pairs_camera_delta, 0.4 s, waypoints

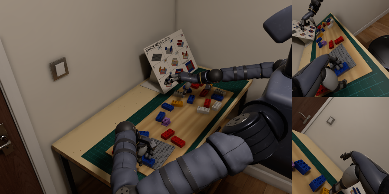R 155 -44 1377, -56 59 58, -79 -58 -18, 96, tips 15 -12 123, 23 106 124, 6 106 125, -10 40 66, -21 39 60. L -5 257 1056, -2 89 46, -55 38 -75, 40, tips 15 -19 124, 23 -74 125, 6 -74 125, -10 -40 66, -21 -39 59. Camera 852, -4 -84 -55

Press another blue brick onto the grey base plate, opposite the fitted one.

R: position x=-49 y=-31 z=+30 rotation rx=+0.8 ry=+20.2 rz=+3.4 thumb thumb_x=+0 thumb_y=+0 thumb_z=+0 middle middle_x=+0 middle_y=+0 middle_z=+0 ring ring_x=+0 ring_y=+0 ring_z=+0 little little_x=+1 little_y=+0 little_z=+0 | L: position x=+0 y=+0 z=+0 grip=+1 index index_x=+0 index_y=+0 index_z=+0 middle middle_x=+0 middle_y=+0 middle_z=+0 ring ring_x=+0 ring_y=+0 ring_z=+0 little little_x=+0 little_y=+0 little_z=+0
